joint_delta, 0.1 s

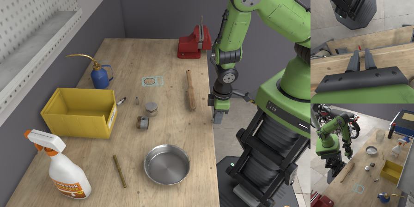R joints 33 49 -6 138 -5 -6 7, 235 -164 19, 0 0 -100, 71 71 0, 19. Torso joints 340. Camera 791 198 687, -43 -60 -68, -79 62 -5

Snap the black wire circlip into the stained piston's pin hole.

R501511500501499489499500
